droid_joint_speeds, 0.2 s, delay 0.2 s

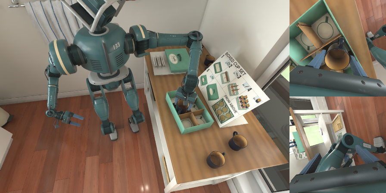R joints -47 22 20 79 -71 73 -46, 105 -315 608, 40 77 -50, -17 -47 -86, 110. L joints 93 74 -104 110 -93 79 -14, 405 359 876, 0 -1 -100, -78 -63 0, 74. Torso joints 366. Base. Camera 801 -48 1616, -58 23 -78, 36 93 0

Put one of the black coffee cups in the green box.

[0.00, 0.00, 0.00, 0.00, 0.00, 0.00, 0.00, 0.00, -0.09, -0.03, -0.03, -0.04, -0.05, -0.10, 0.01, 0.45, 0.000, 0.000, 0.000, 0.00]
